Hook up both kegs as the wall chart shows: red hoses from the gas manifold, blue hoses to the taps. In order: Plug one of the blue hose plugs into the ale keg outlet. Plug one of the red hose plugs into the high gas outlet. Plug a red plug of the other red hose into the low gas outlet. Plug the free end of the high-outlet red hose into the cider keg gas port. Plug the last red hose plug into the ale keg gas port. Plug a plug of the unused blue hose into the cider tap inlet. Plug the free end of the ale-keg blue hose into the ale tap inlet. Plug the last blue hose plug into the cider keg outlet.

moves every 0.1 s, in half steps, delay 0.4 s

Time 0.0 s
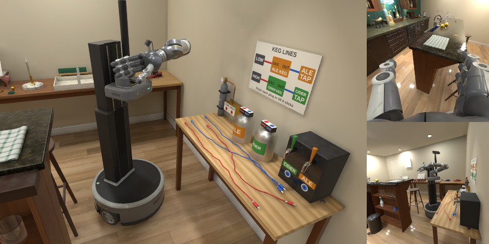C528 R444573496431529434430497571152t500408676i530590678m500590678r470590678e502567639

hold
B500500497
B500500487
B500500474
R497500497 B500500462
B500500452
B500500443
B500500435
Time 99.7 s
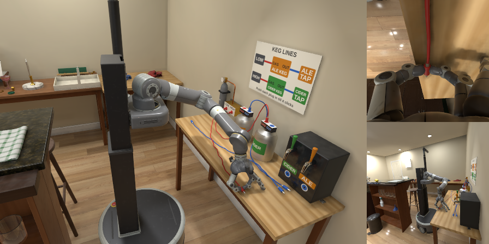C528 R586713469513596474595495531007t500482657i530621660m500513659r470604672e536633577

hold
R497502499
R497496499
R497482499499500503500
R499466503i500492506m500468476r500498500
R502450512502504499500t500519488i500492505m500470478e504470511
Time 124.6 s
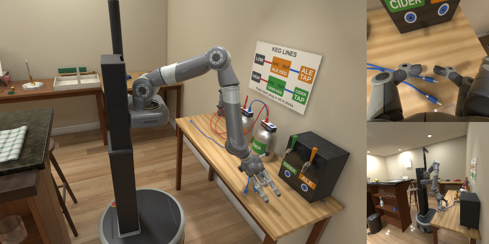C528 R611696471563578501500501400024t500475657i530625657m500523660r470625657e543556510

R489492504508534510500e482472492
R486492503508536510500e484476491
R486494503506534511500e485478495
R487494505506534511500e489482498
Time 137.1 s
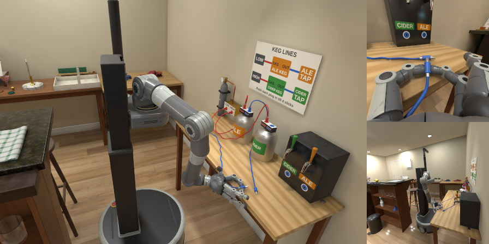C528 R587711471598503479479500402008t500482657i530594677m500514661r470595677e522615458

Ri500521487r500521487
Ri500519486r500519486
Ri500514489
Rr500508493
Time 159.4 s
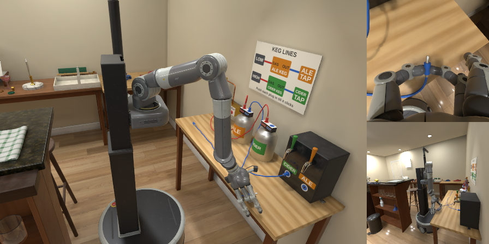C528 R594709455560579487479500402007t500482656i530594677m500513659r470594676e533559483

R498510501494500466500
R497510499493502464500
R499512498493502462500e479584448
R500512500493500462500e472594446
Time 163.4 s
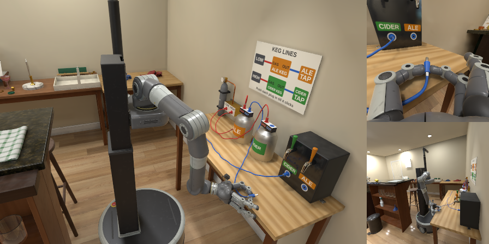C528 R594708455598502479479501402008t500481657i530595676m500513660r470594677e516610453

R560482495490478520500
R568488495489476523500
R572492493488476526500
R572492493486476526500e550458569
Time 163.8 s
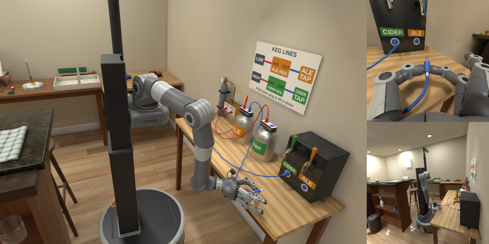C528 R601700454599507486487495401008t500481657i530595676m500513660r470595677e521599456

R572490493486476526500
R573490495486476526500
R571492496488478526500
R570496498489480523500
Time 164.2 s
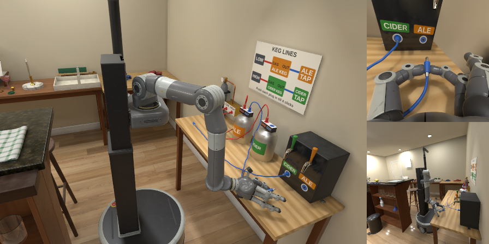C528 R616698453597523504507486401008t500482657i530595676m500513660r470595677e531587467

R565500504492484518500
R558504507492488513500
R546506509495494508500e518522527
R536506511498498505500
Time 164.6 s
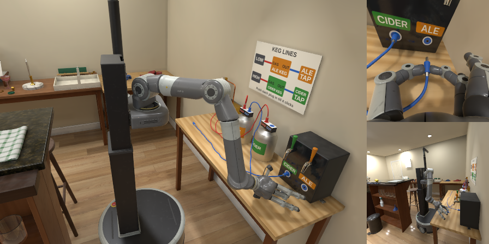C528 R630697453590539517526480405008t500481657i530595676m500513660r470595677e539583479

R525504510
R514504503
R505502502
hold
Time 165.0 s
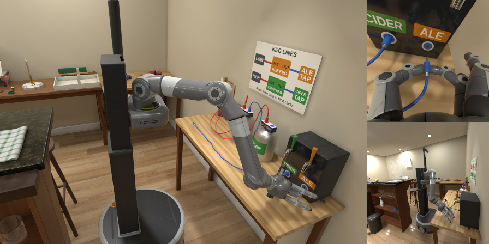C528 R643698454583550523538479410008t500481657i530595676m500513660r470595677e543587485

hold
hold
hold
R500500500500498500500
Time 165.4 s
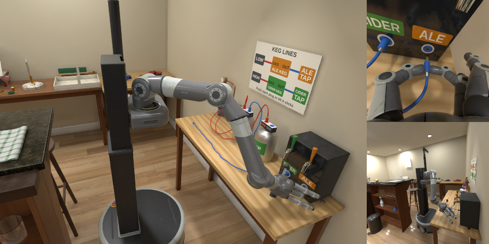C528 R646699455583550523538479410008t500481657i530595676m500513660r470595677e545589487

hold
hold
hold
hold
hold
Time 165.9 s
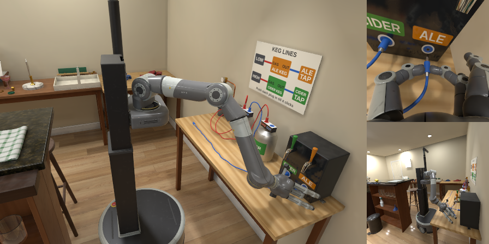C528 R646699455583550524538479410008t500481657i530595676m500513660r470595677e545589487

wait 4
R503500501
R505500502500502500500
R508500504
R510500505500502500500
R510500505500504500500
R510500505
R510498505499504498500
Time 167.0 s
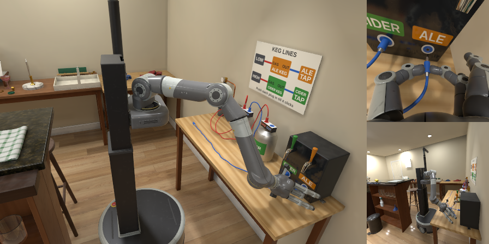C528 R647699455583550524538479410008t500481657i530595676m500513660r470595677e545590487

R510500503
R510500505500502500500
R510500505500502500500
R510500505
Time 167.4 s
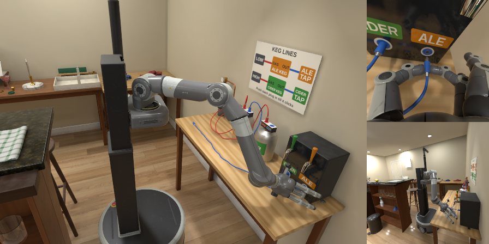C528 R649699457584550522536479409008t500481657i530595676m500513660r470595677e545590488

R508500505
R508500504
R508500504
R508500504
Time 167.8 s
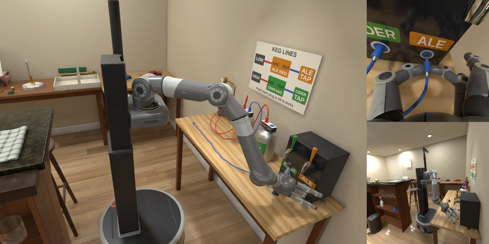C528 R651699457585550520534479408008t500481657i530595676m500513660r470595677e546591489

R508500505
R508500505
R508500504
R508500504
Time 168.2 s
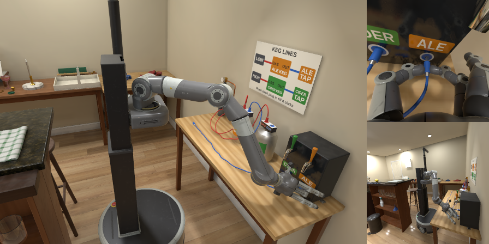C528 R653699458585550519534479408008t500481657i530595676m500513660r470595677e546591490

hold
hold
R510500505
R515498505
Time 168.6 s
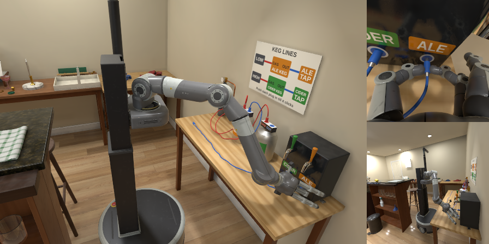C528 R654699459585550519534479408008t500481657i530595676m500513660r470595677e546592490

R515498507
R515496507
R520496510
R523496511
R526496512
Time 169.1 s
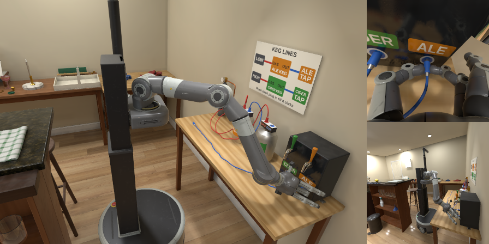C528 R655699459585550520534479408008t500481657i530595676m500513660r470595677e547592491

R525496510
R520496510
hold
R510496505
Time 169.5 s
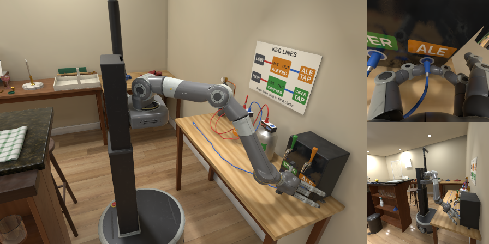C528 R656699459584550519534479408008t500481657i530595676m500513660r470595677e547593491

R503496501
R501498502
hold
hold
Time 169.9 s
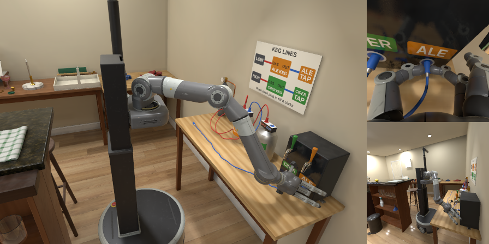C528 R657699460584550519534479408008t500481657i530595676m500513660r470595677e547593491

R500500500
hold
hold
hold
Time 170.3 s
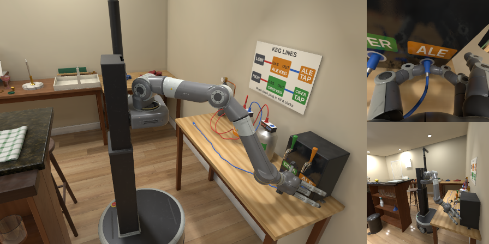C528 R657699460585550519534479408008t500481657i530595676m500513660r470595677e547593491

Rt500514492m500477485
R501498502t500503499m500495498
R501498502500502500500t500499500m500501500
Rt500497500m500502500
Rt500496500m500503500
Rt500494500i500505498m500507500r500506497
Rt500493500i500517491m500509499r500517491
Rt500497500i500520489m500506499r500519489
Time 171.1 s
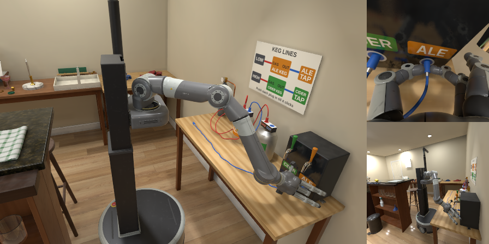C528 R657699460585550519533479408010t500481658i530595676m500514661r470595677e547593491

Ri500519488r500516490
Rt500501500i500514489r500513490
Ri500509492r500511491
Ri500506495r500508493
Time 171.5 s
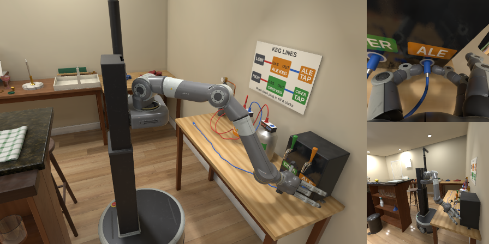C528 R657699460585550519533479408022t500475658i530601673m500521661r470601674e547593491

R497500499
R492498496
R485494495r500501499
R475490494
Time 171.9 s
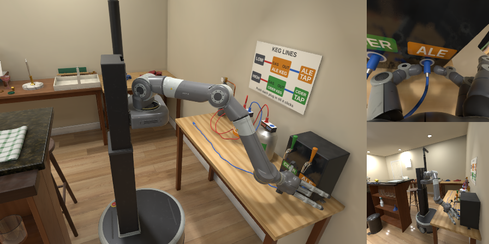C528 R657699460585550519533479408026t500474657i530621660m500523660r470620661e547593491

R462486495
R451480501501502504500
R442478515505504507500i500500499
R438478533505508509500
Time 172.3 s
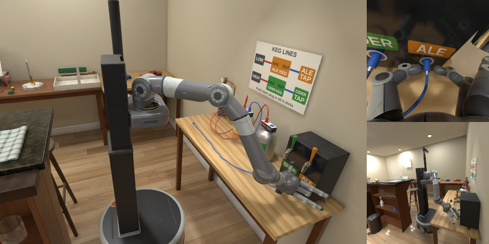C528 R655698459585550519533479408025t500475657i530624657m500523660r470624657e547591491

R435480551507512512500i500501499e495422540
R436482570510516516500e496420554
R436484583511518517500e492420560
R436486589511520519500e490424565
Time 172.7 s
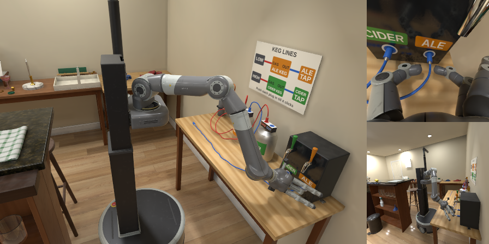C528 R646695459584551518532480407025t500475657i530624657m500523660r470624657e545580490

R436488589511520519500e486430567
R439488590512520521500e482434568
R439488590512520521500e479438567
R440488592511520519500e477444566
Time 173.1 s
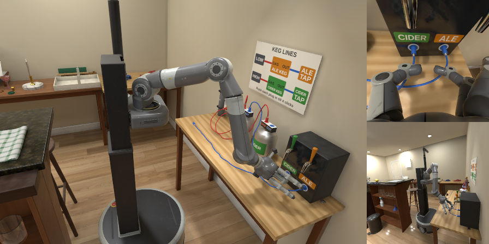C528 R632691471581558512523488403025t500475657i530625656m500523660r470624657e543563501

R440492594511520519500e475450566
R444494592510520522500e474456569
R445496594510520522500e471460568
R445498596511520519500e471466566
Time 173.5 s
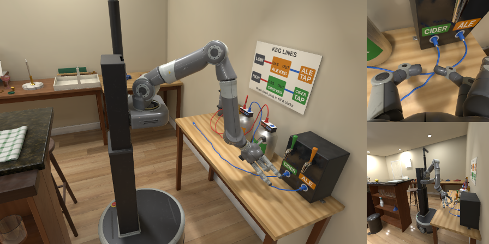C528 R618688490573568505508499400025t500475657i530625657m500523660r470624657e540548515

R447498596511520519500e470470564
R447496596511520519500e467470563
R447496594512522521500
R447498594510520522500
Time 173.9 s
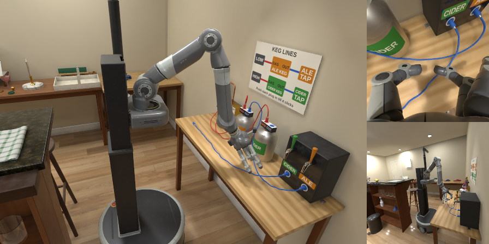C528 R605686510563578500492507401025t500475657i530625657m500523660r470624657e534538530

R447498594509520520500
R447498596511520519500
R447496594511520519500
R446496592511520519500
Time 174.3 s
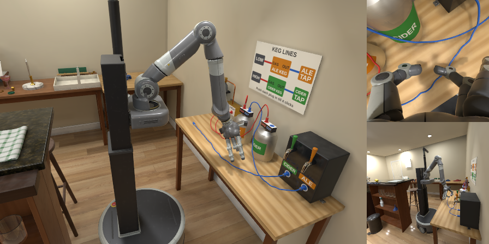C528 R591685533550587498472514405025t500475657i530625657m500523660r470624657e527532544

R448496593511520519500
R448498593511520519500
R448498593511520519500
R448498593511520519500e480498528
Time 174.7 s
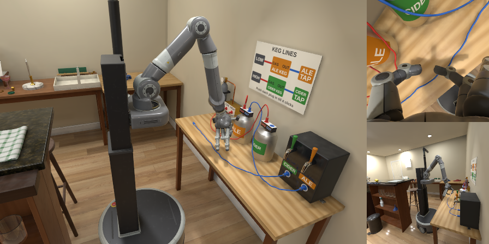C528 R579685554536593499455516412025t500475657i530625657m500523660r470624657e519528555

R448498593512520521500e485500524
R452500592511520519500e490504525
R453502594511520519500e494510524
R455504595511518519500
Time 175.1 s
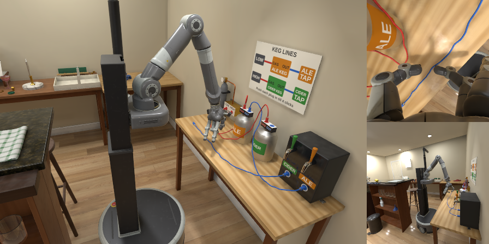C528 R566684574523597502440516422025t500475657i530625657m500523660r470624657e512526565

R457506594511518519500
R457508594511520519500
R458508596513520519500
R458510596513520519500e504524528
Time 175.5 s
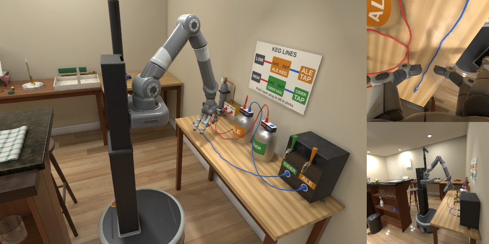C528 R555684595509599507426512434025t500475657i530625657m500523660r470624657e509527572

R462512588513518519500e505526530
R466518578510516516500e506528530
R474522563509514512500e506530528
R482524545507510508500e507526521
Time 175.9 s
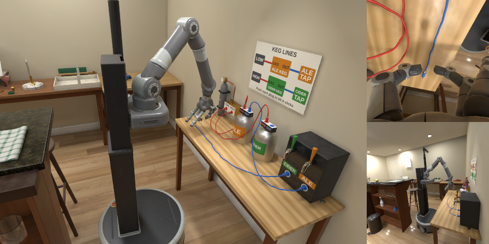C528 R545686617497599515415505447025t500475657i530625657m500523660r470624657e508531578

R489522527506506504500
R496518512503502503500
R499514503
hold
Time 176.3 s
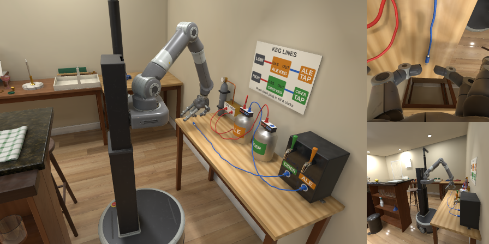C528 R537690635487596523409498459025t500475657i530625657m500523660r470624657e508537586

hold
hold
hold
R499510504500502500500
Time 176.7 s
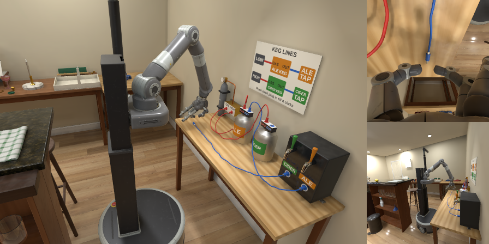C528 R535694639485596525408496462025t500475657i530625657m500523660r470624657e510541588

R495522508500504500500
R490538514500508500500
R487550517500510500500
R487556517500508500500e506542530
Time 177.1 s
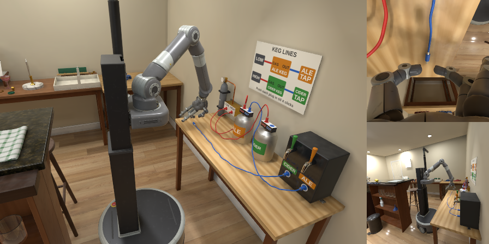C528 R535694639485596526408496461025t500475657i530625657m500523660r470624657e511541588

R491552516e506542528
R493542509502502499500e512534515
R499532503e515526505
R500518500e513516500
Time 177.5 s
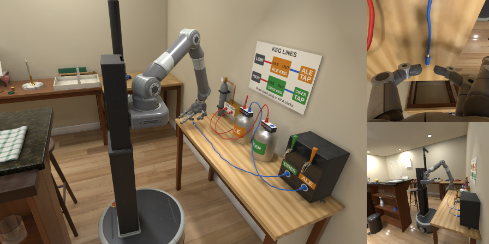C528 R533702642486596526406496467025t500475657i530625657m500523660r470624657e513547592

R500510500e508508497
Rt500500501e504504499
hold
hold
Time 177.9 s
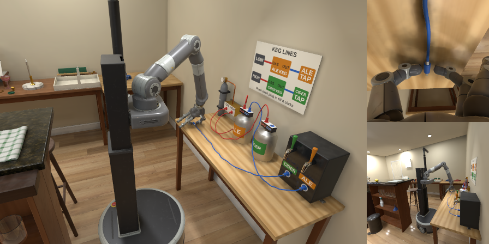C528 R532711644487595527405496468025t500475657i530625657m500523660r470624657e514555596

Rt500499502m500499500
Rt500502502m500496501
Rt500503501m500495500
Rt500503501m500495500
Rt500503501m500495500
Rt500503501m500495500
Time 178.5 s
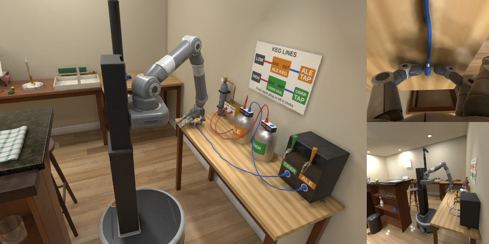C528 R532713644488595527405497469024t500476657i530625657m500524660r470624657e515556596

Rm500495500
Rt500503501m500495500
Rt500502499i500499501m500494497r500499501
Rt500510494i500494505m500482488r500495505
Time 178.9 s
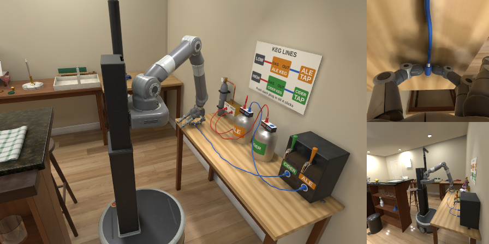C528 R533713644488595527405497469017t500478657i530625657m500519660r470624657e515556596

Rt500518489i500493506m500471478r500493506
Rt500520488i500493506m500469477r500493506
Rt500520489i500492506m500469478r500492506
Rt500521488i500492506m500469478r500492506
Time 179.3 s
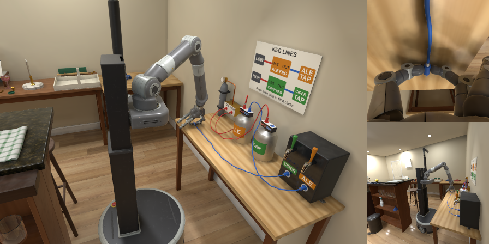C528 R532712644488595527405497469011t500480657i530625657m500514660r470624657e515556596

Ri500492506r500492506
Ri500492505r500492505
Ri500492505m500468477r500492505
R498500501i500492505r500494504
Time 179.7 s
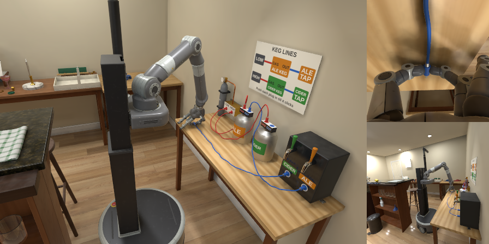C528 R532713644488595527405497469007t500481656i530618663m500512658r470618663e515556596

R500494500i500492505r500493504
R502480499i500492505r500496502
R506464498499500498500i500492505r500498501
R510450492498498494500i500493504r500498501
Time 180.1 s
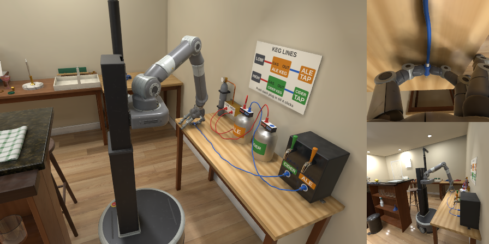C528 R532713644487595527405496469007t500482656i530611668m500513659r470608670e515556596

R515440484497492492500t500519488i500495503m500470478r500497501
R526434472495488487500t500516491i500496502m500474483e467444480
R537432461493484481500t500513493m500478487r500497501e464442477
R547432453494482477500t500515491m500475483r500496501e460444478
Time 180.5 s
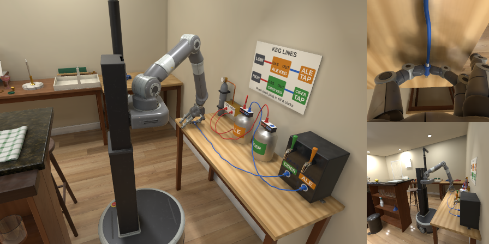C528 R532710644487595527405496469007t500482657i530606671m500513659r470601674e513552596

R553434447493478475500t500517489i500499500m500472480
R556436442491476474500t500519488i500499500m500469477
R556438442490478472500t500520487i500499500m500468476
R556436442490478472500t500522486i500498501m500467475
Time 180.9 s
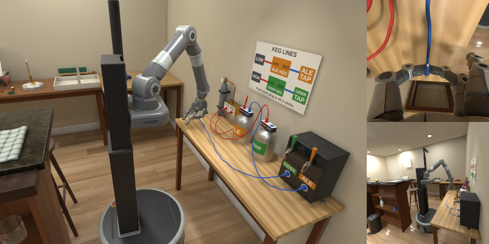C528 R537696639494597524407503462007t500482657i530599675m500513659r470598675e506540591

R556436442490476472500i500497501
R557436441492478471500
R557436441492478471500
R556436442490478472500
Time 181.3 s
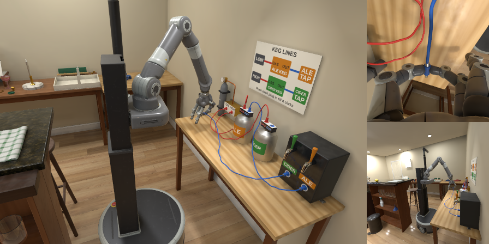C528 R550680625512598519419520445007t500482657i530597675m500512659r470594676e498529585

R556438444490478472500
R558438443492478471500
R557438441492478473500
R556436442492476473500
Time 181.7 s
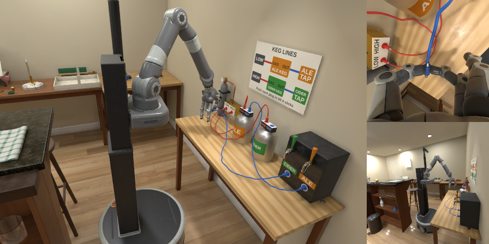C528 R562667614527595517433531432007t500482657i530594677m500513659r470594676e492520576

R556436442492478471500
R556436442492478471500
R556436444492478473500e496484436
R551442448493480475500e494488447
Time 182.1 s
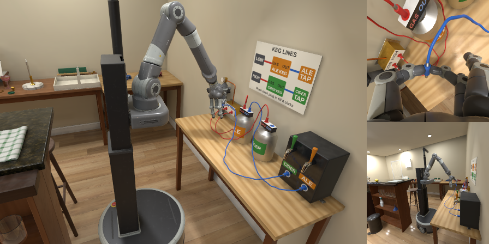C528 R576651600545587517457539419007t500482657i530594677m500513659r470594676e488513564

R547446453494480477500e495490451
R543448455494482479500e498492452
R545450454496482476500
R547450453496482476500
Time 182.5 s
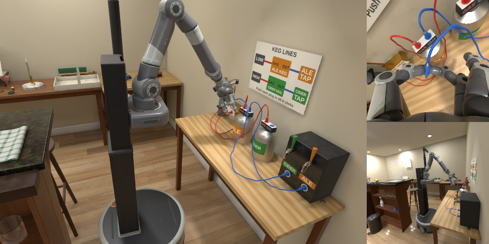C528 R589637587559578521480540410007t500482657i530594676m500513659r470594676e488508550

R550452450494480477500
R552458445492478473500
R556476442492476471500
R558494443494476472500
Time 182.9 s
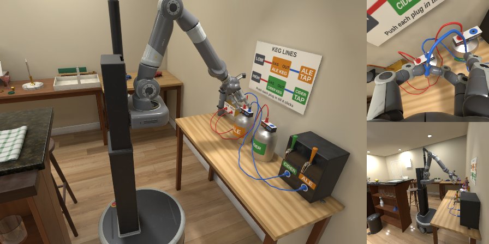C528 R598627578568569527498538407007t500482657i530594676m500513659r470594676e487506539

R556516444494478472500
R556532442494478470500
R555542440494478470500
R556546442494478472500e595562464
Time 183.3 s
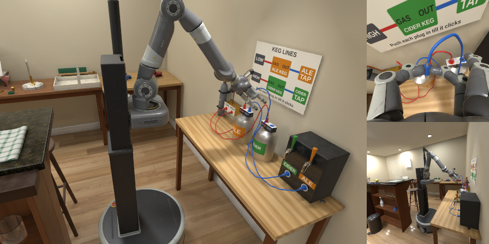C528 R611616565576555536523529407007t500482657i530594676m500513659r470594676e491507532

R555548446493478475500e589568464
R551548454493480475500
R541548462497486480500
R535546473497490486500
